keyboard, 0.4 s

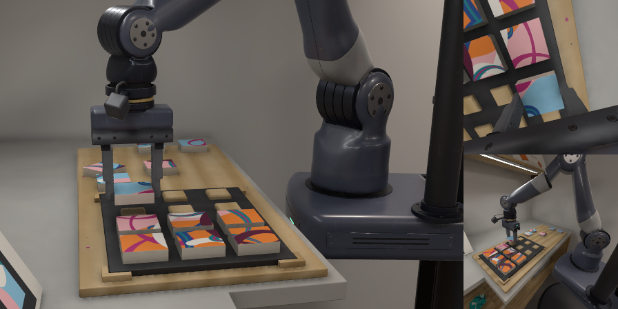R -135 277 869, 1 100 0, -97 1 -23, 54. Camera 338, 1 25 97, 100 -2 0

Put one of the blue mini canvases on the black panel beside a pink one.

> f13 w1 x9
